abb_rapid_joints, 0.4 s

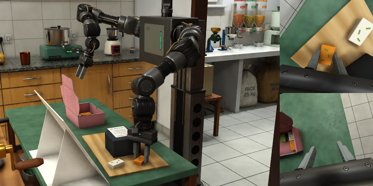R joints 110 39 -120 132 -67 -24 -1, 491 -262 186, 42 0 -91, 0 -100 0, 60. L joints 86 55 -121 61 -55 11 -49, 535 600 25, 6 4 -100, 50 -87 0, 35. Torso joints 764. Base. Camera 1121 1677 618, -46 -85 -26, -88 47 0
T_ROB_R: MoveAbsJ [110.3,38.8,-120.0,132.2,-66.7,-24.3,-0.6], vmax, fine, tool0;
T_ROB_R: g_MoveTo 60.0;
T_ROB_L: MoveAbsJ [86.4,54.5,-121.3,60.7,-55.4,11.5,-48.5], vmax, fine, tool0;
T_ROB_L: g_MoveTo 35.1;
Set_torso [764.4];
Set_base [0.0,0.0,0.0];

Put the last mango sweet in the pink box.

T_ROB_R: MoveAbsJ [110.3,38.8,-120.0,132.3,-66.7,-24.4,-0.6], vmax, fine, tool0;
T_ROB_L: MoveAbsJ [95.2,57.9,-120.7,67.5,-63.0,9.2,-49.4], vmax, fine, tool0;
T_ROB_L: g_MoveTo 30.2;
